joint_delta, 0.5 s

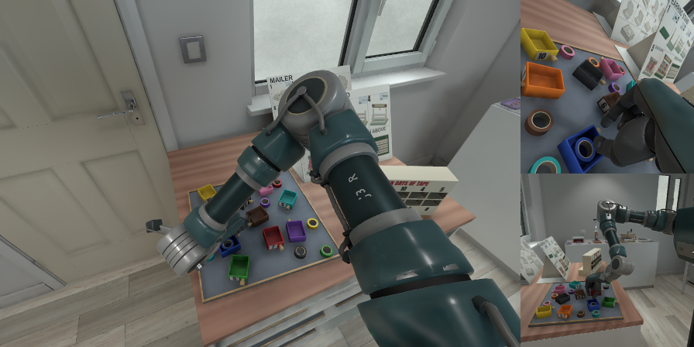R joints 102 15 -131 115 -122 95 -27, 491 -87 892, 16 -17 -97, 68 -70 23, 4, tips 15 33 124, 16 61 125, 7 43 74, -10 40 66, -21 39 60. Torso joints 704. Base. Head -23 42. Camera 131 -34 1431, 68 -28 -67, -39 -92 0

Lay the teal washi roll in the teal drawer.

R506541514535425419386501t500500500i500500500m500500500l500500500
